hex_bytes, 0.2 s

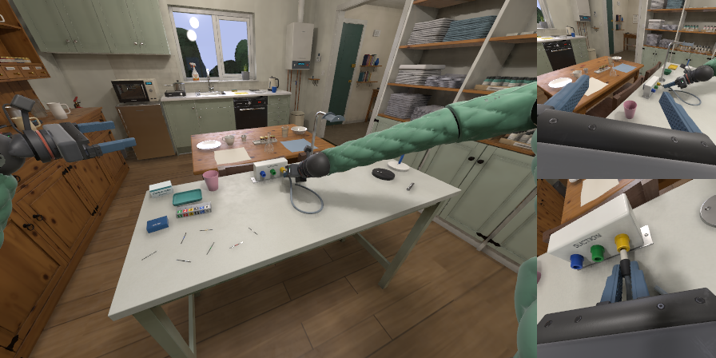R 88 416 691, -42 60 68, 91 23 36, 14. L -403 155 473, 58 7 81, 79 20 -58, 110. Camera 464, 0 53 84, 100 0 0

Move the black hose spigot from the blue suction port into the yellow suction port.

8277FB828800800800FFF800801801800800800000
